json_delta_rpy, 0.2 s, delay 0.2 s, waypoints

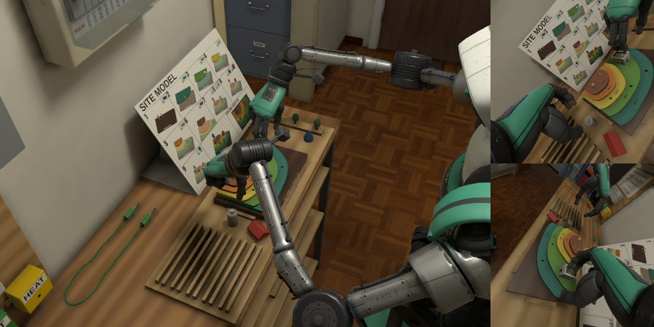R 590 -134 110, 3 0 -100, 21 98 0, 48, tips 15 15 124, 24 78 125, 7 78 126, -10 40 66, -21 39 59. L 577 122 144, -2 0 -100, -92 40 2, 44, tips 15 -18 124, 24 -76 125, 6 -77 125, -10 -40 66, -21 -39 60. Base. Camera 190 780 973, 33 -63 -70, -90 -43 -4

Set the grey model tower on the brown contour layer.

{"right": {"position": {"x": -32.3, "y": -48.6, "z": 10.0}, "rotation": {"roll": 0.0, "pitch": 0.6, "yaw": -17.4}, "grip": 0.49, "thumb": {"thumb_x": 0.1, "thumb_y": 0.3, "thumb_z": 0.0}, "index": {"index_x": 0.0, "index_y": -0.6, "index_z": 0.0}, "ring": {"ring_x": -0.1, "ring_y": 0.3, "ring_z": -0.7}, "little": {"little_x": 0.3, "little_y": -0.1, "little_z": 0.1}}, "left": {"position": {"x": 0.1, "y": -0.1, "z": -0.4}, "rotation": {"roll": 0.1, "pitch": 0.0, "yaw": 0.0}, "thumb": {"thumb_x": 0.1, "thumb_y": 0.1, "thumb_z": 0.0}, "index": {"index_x": 0.0, "index_y": 0.6, "index_z": 0.2}, "middle": {"middle_x": 0.0, "middle_y": 0.6, "middle_z": 0.2}, "ring": {"ring_x": -0.1, "ring_y": 0.1, "ring_z": 0.2}, "little": {"little_x": 0.6, "little_y": 0.5, "little_z": 0.1}}, "base": {"forward": 0.0, "left": 0.5, "turn_left": 0.0}}
